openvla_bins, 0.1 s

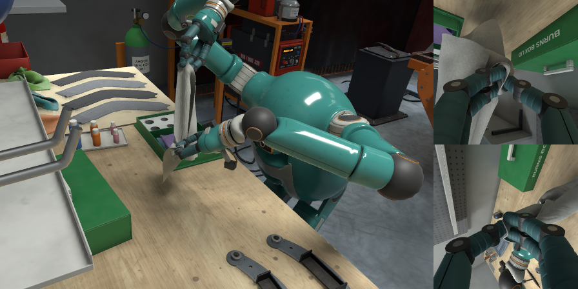R -77 -194 864, -45 86 -25, 28 40 87, 0, tips 0 -4 144, 12 5 146, -12 7 146. L -88 14 888, -75 24 62, -50 42 -76, 0, tips 0 5 143, 12 -9 146, -12 -7 145. Base. Camera 654, 7 -86 -51

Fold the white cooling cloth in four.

128 128 128 128 128 128 0 128 128 128 128 128 128 128 128 128 128 128 128 128 128 128 0 128 128 128 128 128 128 128 128 128 128 128 128
